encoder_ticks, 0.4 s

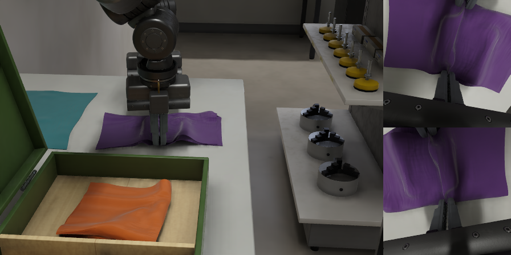R joints 57 7 -102 73 -61 -22 36, 428 -44 18, -4 9 -100, 90 43 0, 5. L joints 59 12 -112 91 -54 -32 99, 372 70 17, 5 -9 -99, -90 -43 0, 2. Torso joints 944. Base. Camera 51 802 432, 30 -85 -44, -94 -33 0
2700,2129,887,2878,1358,1799,2458,5,2715,2185,769,3084,1431,1680,3172,2,944,0,0,2048

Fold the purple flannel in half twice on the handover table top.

2717,2137,901,2913,1328,1797,2485,0,2734,2190,786,3113,1390,1686,3210,1,944,0,0,2048
